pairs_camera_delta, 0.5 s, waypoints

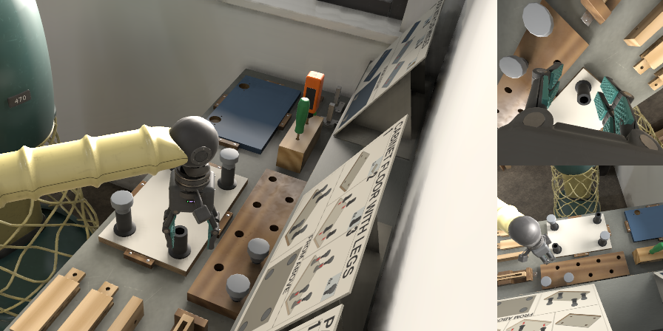R -114 137 1023, -9 77 64, -100 -4 -8, 66. Camera 894, 9 -77 -63

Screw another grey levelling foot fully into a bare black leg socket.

position x=+52 y=+37 z=-17 rotation rx=+4.1 ry=-38.3 rz=-32.2
